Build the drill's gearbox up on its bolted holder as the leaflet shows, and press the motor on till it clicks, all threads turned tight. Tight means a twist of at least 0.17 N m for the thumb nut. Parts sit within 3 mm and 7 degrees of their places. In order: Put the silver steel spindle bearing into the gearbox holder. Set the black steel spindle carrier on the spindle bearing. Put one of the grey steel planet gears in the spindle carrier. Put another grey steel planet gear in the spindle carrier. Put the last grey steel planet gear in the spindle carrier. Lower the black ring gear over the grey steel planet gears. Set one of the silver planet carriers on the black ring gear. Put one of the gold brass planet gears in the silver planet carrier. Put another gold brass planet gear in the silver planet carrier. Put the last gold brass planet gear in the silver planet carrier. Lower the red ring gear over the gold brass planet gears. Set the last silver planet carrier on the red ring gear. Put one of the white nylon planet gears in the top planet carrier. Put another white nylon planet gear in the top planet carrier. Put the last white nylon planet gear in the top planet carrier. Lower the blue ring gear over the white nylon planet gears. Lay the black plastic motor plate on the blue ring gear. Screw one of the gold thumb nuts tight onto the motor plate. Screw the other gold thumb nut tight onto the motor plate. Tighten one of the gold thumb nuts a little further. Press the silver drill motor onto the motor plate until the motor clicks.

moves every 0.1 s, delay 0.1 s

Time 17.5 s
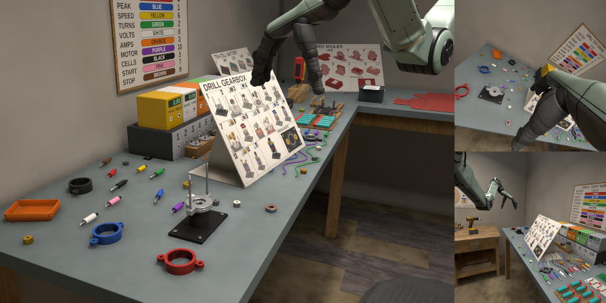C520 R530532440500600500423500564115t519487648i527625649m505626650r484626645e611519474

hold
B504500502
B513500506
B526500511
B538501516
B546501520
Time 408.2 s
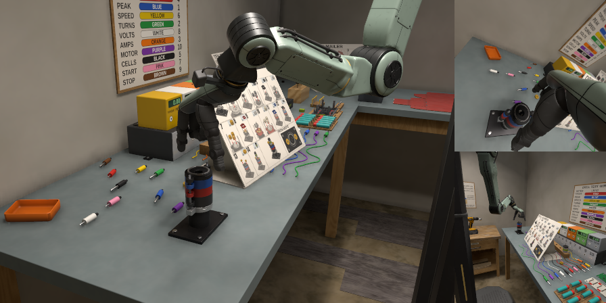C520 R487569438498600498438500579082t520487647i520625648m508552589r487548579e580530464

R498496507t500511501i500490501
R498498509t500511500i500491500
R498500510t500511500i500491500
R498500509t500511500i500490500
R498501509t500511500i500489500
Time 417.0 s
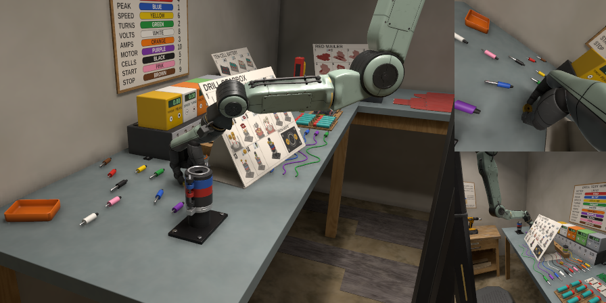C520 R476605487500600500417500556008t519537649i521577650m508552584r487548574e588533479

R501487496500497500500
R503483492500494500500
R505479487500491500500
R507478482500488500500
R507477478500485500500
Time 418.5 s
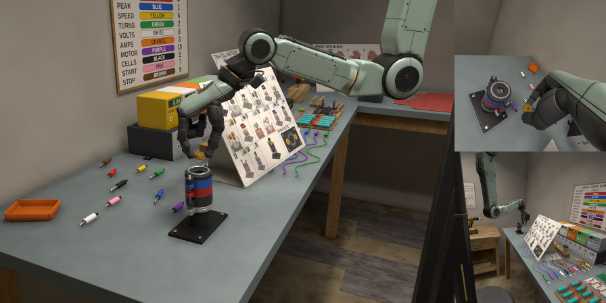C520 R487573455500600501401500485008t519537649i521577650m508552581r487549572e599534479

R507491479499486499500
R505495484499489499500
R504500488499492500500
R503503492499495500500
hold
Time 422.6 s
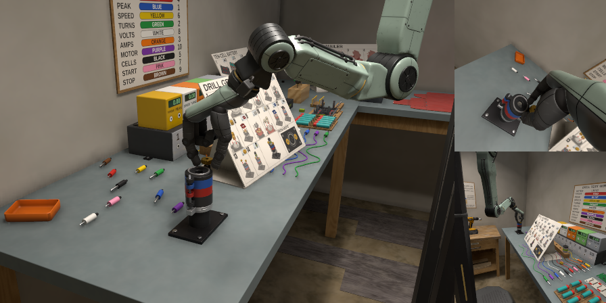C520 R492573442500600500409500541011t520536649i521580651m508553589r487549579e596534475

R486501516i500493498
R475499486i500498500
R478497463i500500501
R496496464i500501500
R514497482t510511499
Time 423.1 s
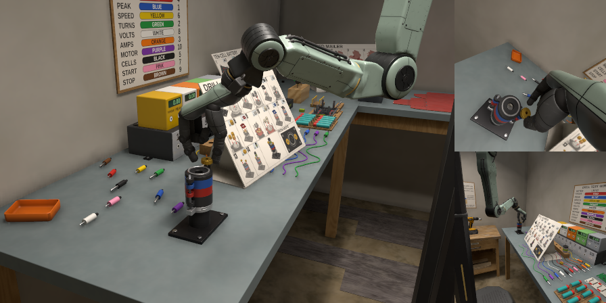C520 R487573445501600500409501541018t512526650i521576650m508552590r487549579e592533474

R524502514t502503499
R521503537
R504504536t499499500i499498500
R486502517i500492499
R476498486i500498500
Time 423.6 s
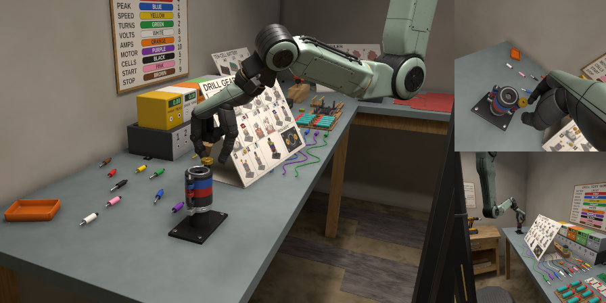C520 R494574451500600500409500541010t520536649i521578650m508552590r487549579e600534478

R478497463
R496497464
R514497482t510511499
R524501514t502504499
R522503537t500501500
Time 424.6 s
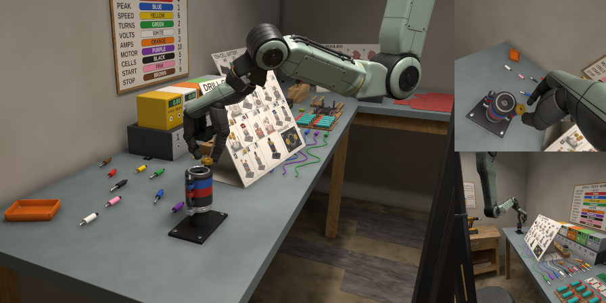C520 R488574447501600500409501541016t510529649i521576650m508552590r487549579e592533474

R514497483t510511499
R525502514t503503499
R522503536t500501500
R504504536t499499500
R486502517i500492498
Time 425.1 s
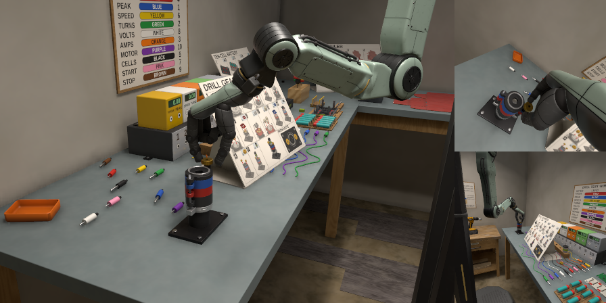C520 R494574449500600500409500541010t520536649i521580651m508552590r487549579e600534478

R476499486i500498499
R478497463
R496497465i500501500
R514498482t510511499
R525502514t502504500
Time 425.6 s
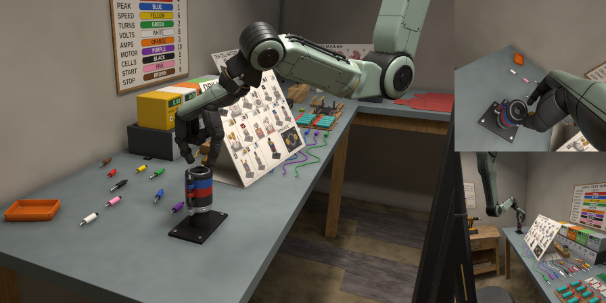C520 R487573441500600500409500541012t518533649i521576650m508552590r487549579e591533473

R522503537t500501500
R504504536i499498500
R486503517i500492499
R476498486i500498500
R478497463
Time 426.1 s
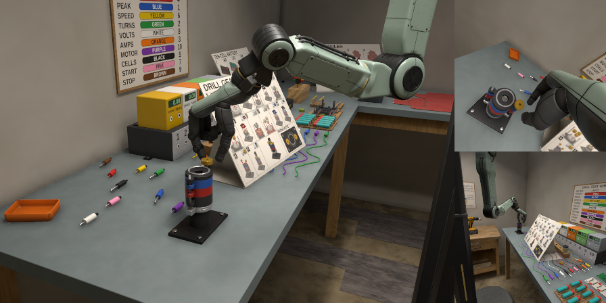C520 R492574452500600499409500541009t520536649i521577650m508552590r487549579e598534477

R496496465i500501500
R514497483t510511499
R524502514t503503499
R522503537t500501500
R505504536t499499500
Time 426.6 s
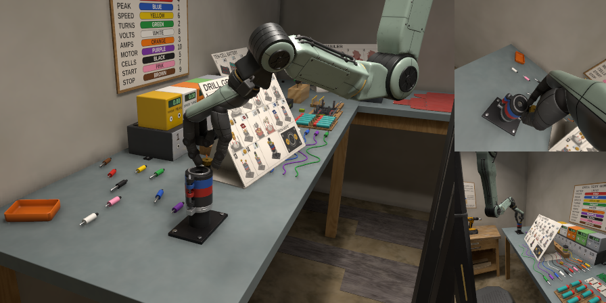C520 R493573444499600500409499540012t521536648i521583651m508552590r487549579e599534477

R488504520i500493499
R485501507i500498500
R493500501
hold
hold
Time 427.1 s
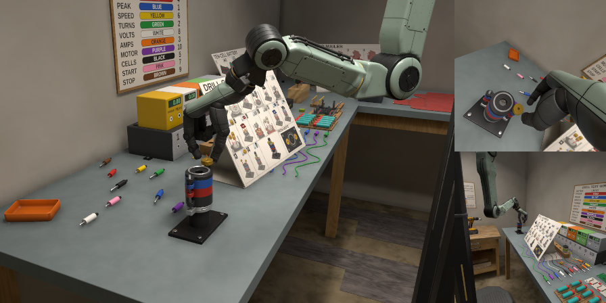C520 R490574452501600500409500541009t520535649i521577650m508552590r487549579e597534477

hold
hold
R489499478
R483497459
R497496464
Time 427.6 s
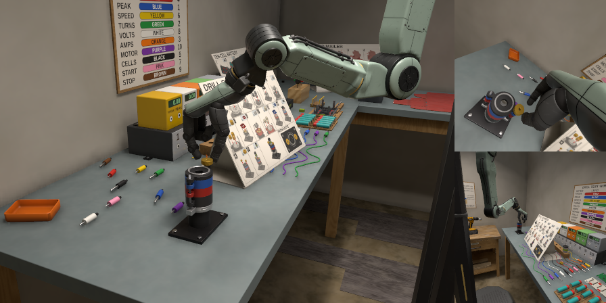C520 R489574450501600500409500541012t515533649i521576650m508552590r487549579e595534476

R513497482t510510499
R523502513t502504500
R521503537t500501500
R505504536
R487503518
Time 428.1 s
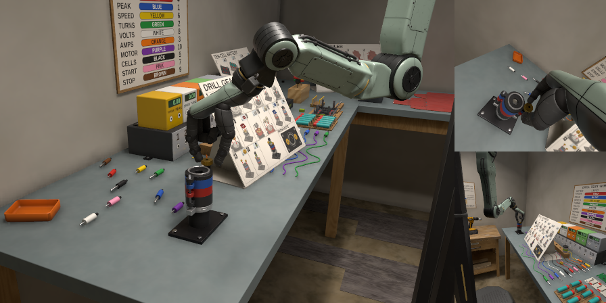C520 R494573447499600500409499540012t520536649i521583651m508552590r487549579e599534477

R475499486
R478497463
R496497464
R514498482t510510499
R524502514t503503500
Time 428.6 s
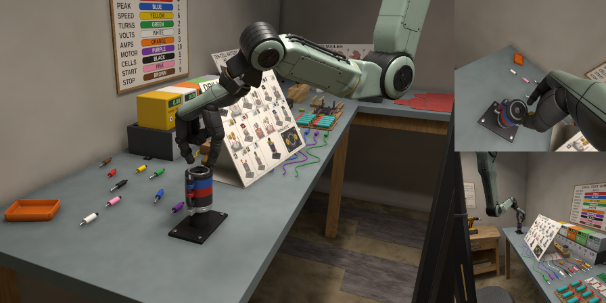C520 R487573441500600500409500541012t518533649i521577650m508552590r487549579e591533473

R524503536t500501500
R516503530t499500500
Ri500491498
Ri500498499
hold
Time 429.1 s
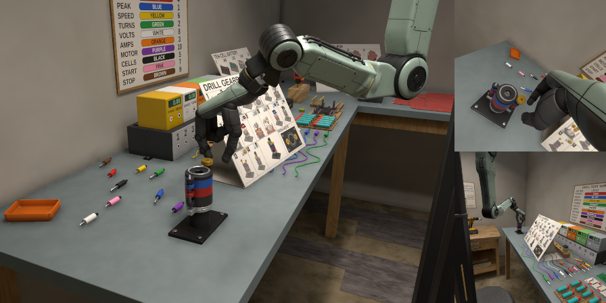C520 R496574450500600500409500541009t520536649i521576650m508552590r487549579e601534479

Ri500501500
hold
R501499502
R501499502
hold
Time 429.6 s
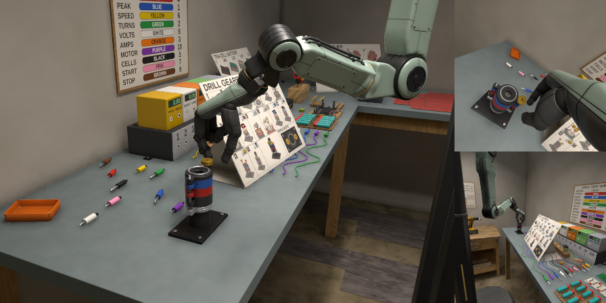C520 R496574450500600500409500541009t520536649i521576650m508552590r487549579e601534479

hold
R500490500t500497500i500503500
R500479501t500494500i499506500
R500470501t500493500i499507500
R501464501
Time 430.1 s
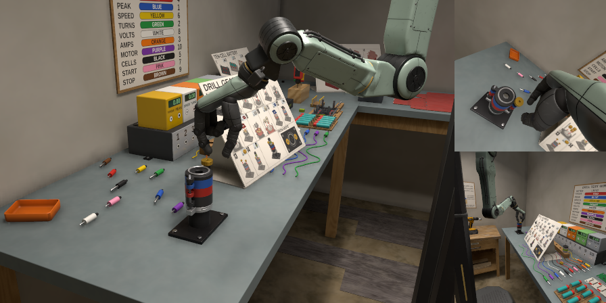C520 R496569450500600500409500541012t520533649i521578650m508552590r487549579e601534478

R501457503
R501452506
R502453508500499499500
R503457509
R504466511501498499500
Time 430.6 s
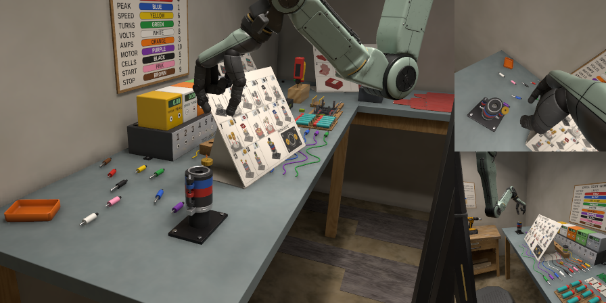C520 R497545453500600500408500540020t520529649i520583650m508552590r487549579e593534475

R505476515
R508487525500498500500
R511494535500497500500
R515499543500496500500
R516500547500495500500
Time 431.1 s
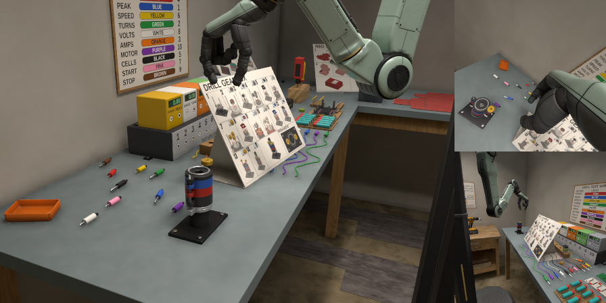C520 R501534465500600500407500536020t520529649i520583650m508552590r487549579e592534477

R516500547501495500500
R514500544501496500500
R514500541501497499500
R513500540501497500500
R513500539500496500500
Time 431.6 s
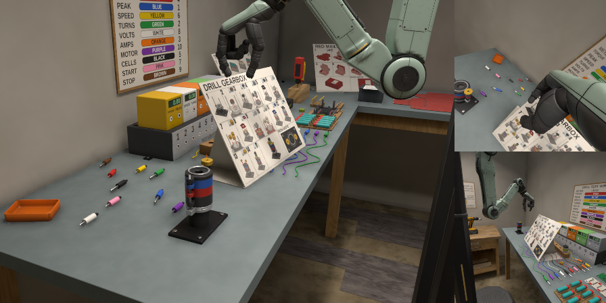C520 R509534490500600500404500528020t520529649i520583650m508552590r487549579e602535481

R514500539500496500500
R513500540501497500500
R513500540501497499500
R513500541501496499500
R514500542501496500500
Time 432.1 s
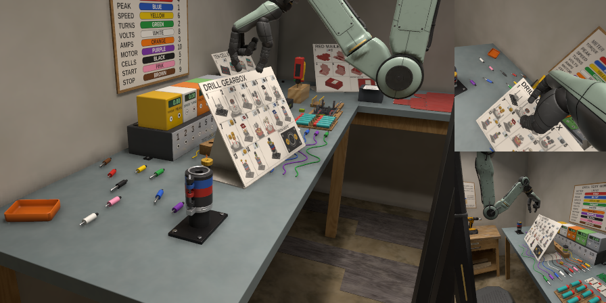C520 R516534512500600499402500521020t520529649i520583650m508552590r487549579e603535482

R515500543501496500500
R515500545501496499500
R515500547500496499500
R515500549500496500500
R516500549501496499500
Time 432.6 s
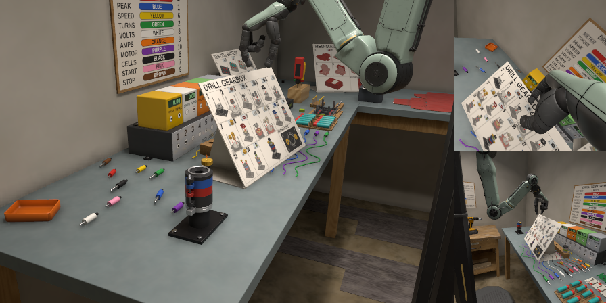C520 R524534537500600499401500512020t520529649i520583650m508552590r487549579e597534491

R517500549501495499500
R517499549501495499500
R517499549501496499500
R516500549500496500500
R516500550500496500500
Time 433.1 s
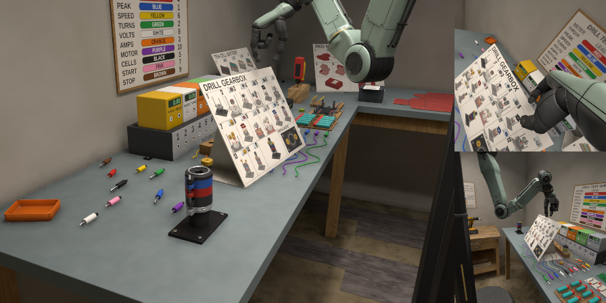C520 R535534568500600500400500502020t520529649i520583650m508552590r487549579e592528513

R517500550501495499500
R516499548501495499500
R515499544501496500500
R513499539501497500500
R510500530501498500500
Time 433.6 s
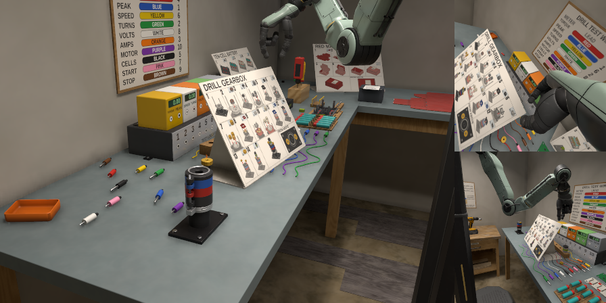C520 R543534594500600499400500493020t520529649i520583650m508552590r487549579e592519532

R507502521501498500500
R504510513
R502521508
R502535504
R501544501
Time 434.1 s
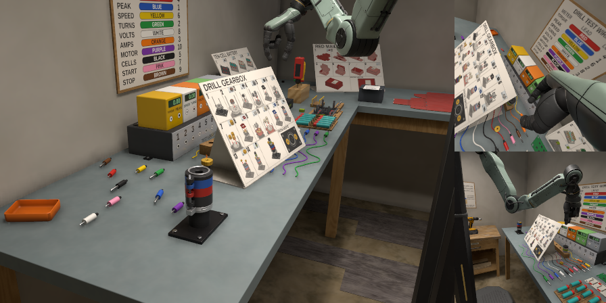C520 R546541604500600499400500490020t520529649i520583650m508552590r487549579e594518535

R500549500501499500500
R500552500
R500552500
R500552500
R500551500
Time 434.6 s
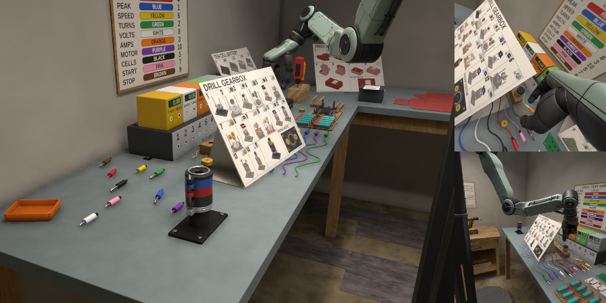C520 R546569604500600499401500489020t520529649i520583650m508552590r487549579e595521530

R500551500
R500548500
R500542500
R500531500
R500521500
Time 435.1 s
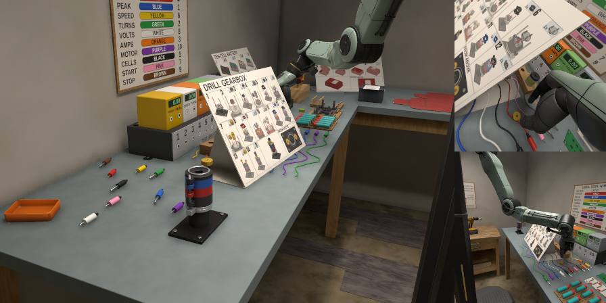C520 R547595604500600499401500489020t520529649i520583650m508552590r487549579e594520531

R500510500
hold
hold
hold
hold
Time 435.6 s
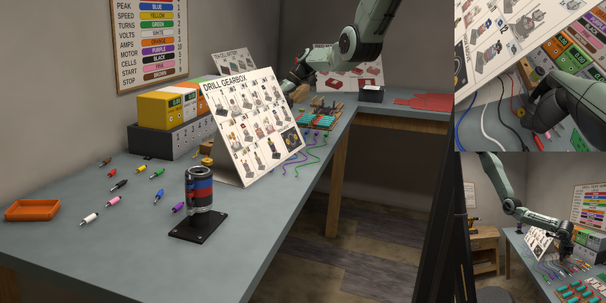C520 R547599605500600500401500489020t520529649i520583650m508552590r487549579e594520531

hold
R499500499
R499500498
hold
hold
R501501500
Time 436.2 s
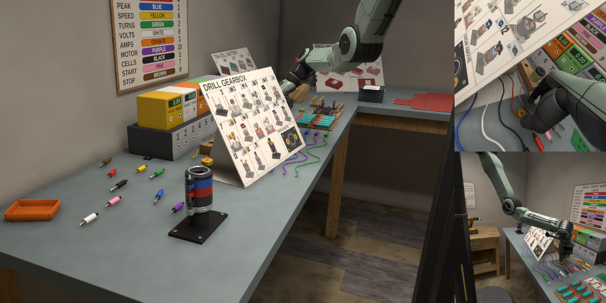C520 R546599604500600500401500489020t520529649i520583650m508552590r487549579e594521531

R502506500500501500500
R503510499
R502511499
R501511500
R500511500
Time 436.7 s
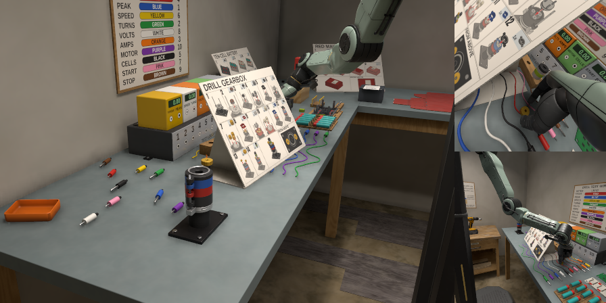C520 R547604604500600500400500490020t520529649i520583650m508552590r487549579e594520532

R500509500
R500505500
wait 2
Rt500502500
Rt500505500i500497500
hold
Rt499505500i500496500
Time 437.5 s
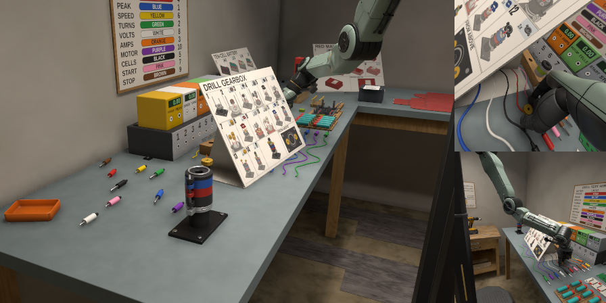C520 R547606604500600500400500490018t520530649i520583650m508552590r487549579e594519533

Rt500504500i501496500
Rt500504500
Rt500504500i500496500
Rt500504500i500496500
Rt500505500i500496500
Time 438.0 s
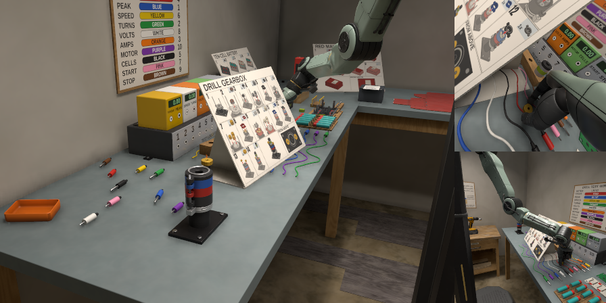C520 R547606604500600500400500490010t520536649i521579650m508552590r487549579e594519533

Rt500501500i500499500
Rt500504499i500496499m500500499r500500499
Rt500505498i501495498m500500496r500500496
Rt500506498i501494498
Ri501494499m500500496r500500496
R500500500m500500496r500500497
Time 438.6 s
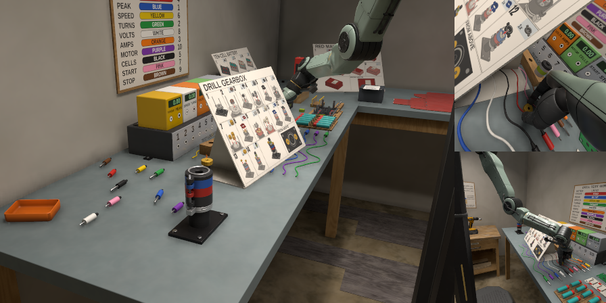C520 R547606604500600500400500490007t520538649i521577650m508552587r487549576e594519533

R500496500
R500491500m500500496r500501497
R499488501
R500486500
R500480499
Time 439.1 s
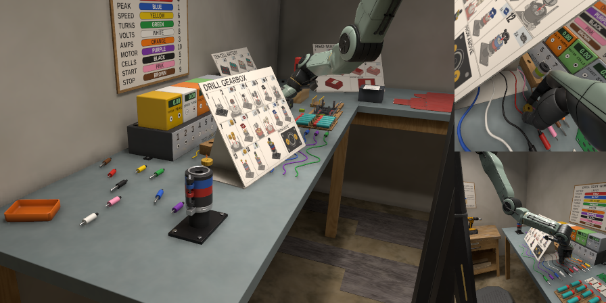C520 R547603604500600500400500490007t519538648i521577650m509552581r487550572e595520532

R500472499
R499462500
R499454500
R500450500
R500448500
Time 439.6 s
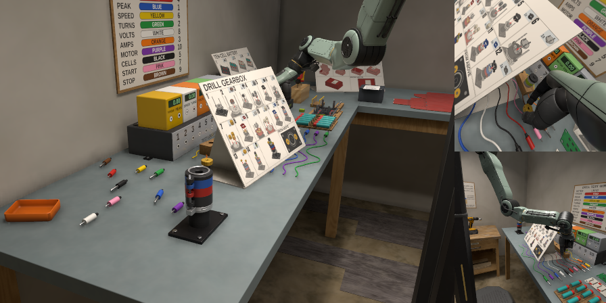C520 R547585604500600501400500490007t519538648i521577650m509552581r487550571e595523527

R499448500
R499449500
R499448500
R499448500
R499453500
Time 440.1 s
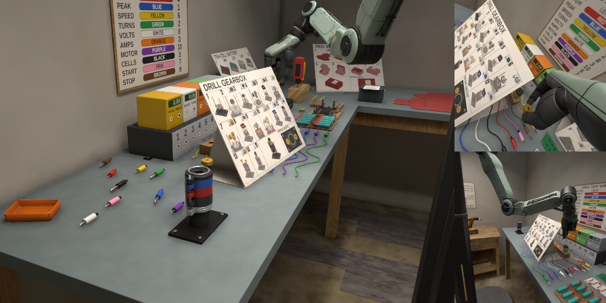C520 R547553603500600501400500490007t519538648i521577650m509552581r487550571e594520531

R499458499
R498467499
R497477498t502505499m500501499
R492487491
R487494483499499500500
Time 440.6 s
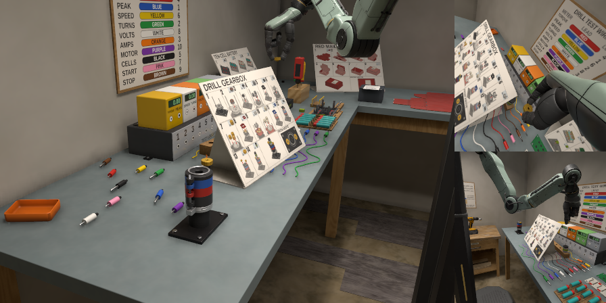C520 R546535603500600501400500490007t519538648i521577650m509552580r487550571e593517536

R480498473499498500500
R474499465500498500500
R471501460500498500500
R471500458500498500500
R472500457499498500500
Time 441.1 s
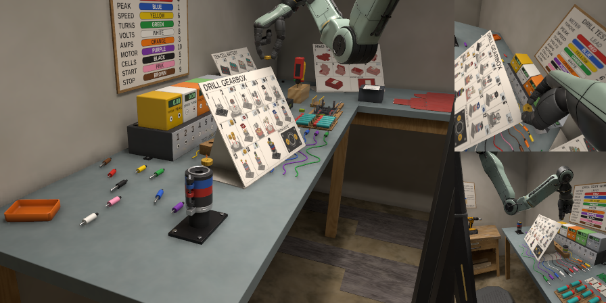C520 R533534584500600501401500487008t521538649i521577650m509553580r487550571e588523524

R472500457499498500500
R473500456499497500500
R474500455499497501500
R475500455499498501500
R476500455500498501500t499505499
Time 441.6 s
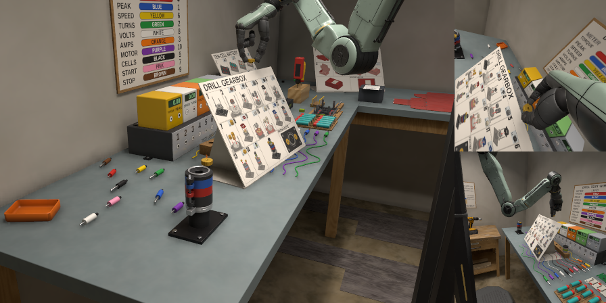C520 R518534559501600500402501483008t521538649i521577650m509553580r487550571e585528511

R476500454500498501500
R478500453499498500500
R479500453499497500500
R479500453
R480500453499498501500
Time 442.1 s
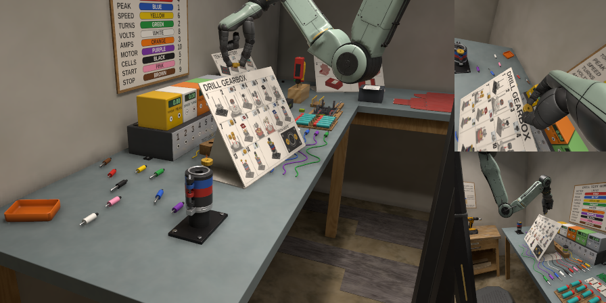C520 R505534533501600501402501478008t519538649i521576650m509553580r487550571e583530499

R482500452499497501500
R483500451
R483499451500498501500
R484500451500497501500
R485500451499497500500
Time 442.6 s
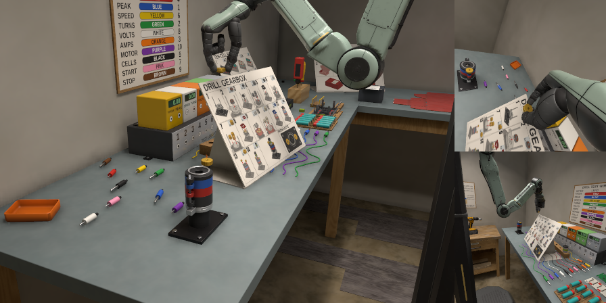C520 R495534506500600501403501474008t519538649i521576650m509553580r487550571e583532490

R486500451499498500500
R487500451499498501500
R488500450499498501500
R489499450499498501500
R490499450499497501500
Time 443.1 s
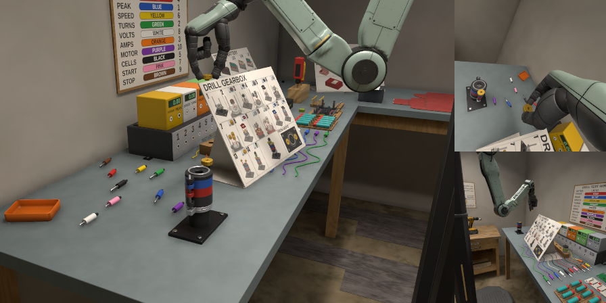C520 R489534481501600500404501471008t519538649i521576650m509553580r487550571e581532484

R491500450
R492500449500498500500
R493500449500497500500
R494499452
R495500458499498500500t501506499
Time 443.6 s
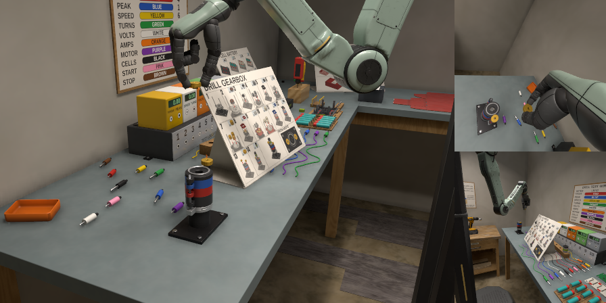C520 R484534449501600501406501466008t519538649i521576650m509553580r487550571e576530475

R497504466
R498510474499499501500
R499522481499499501500
R500534485
R500544488
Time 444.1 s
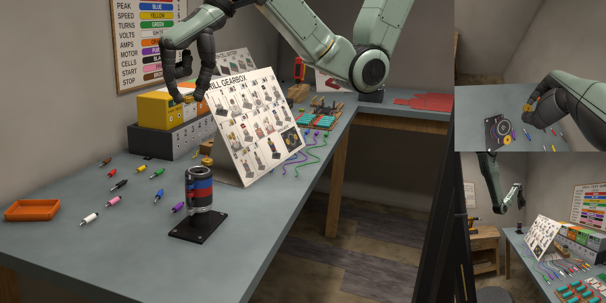C520 R483539434500600501407501464008t520538649i521577650m509553580r487550571e576530471

R499545492
R500529496
hold
hold
hold
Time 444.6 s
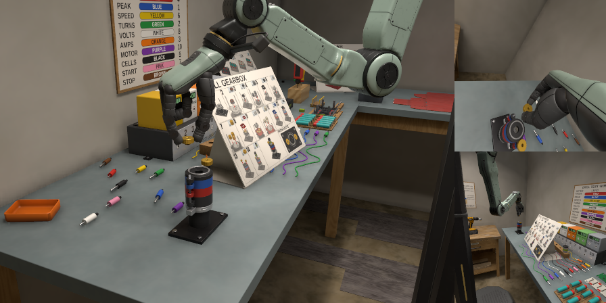C520 R482556430500600500407501464008t520538649i521577650m509553580r487550571e583532472

R500519498
R500536496500499500500
R500534497
R500523499
R500512500
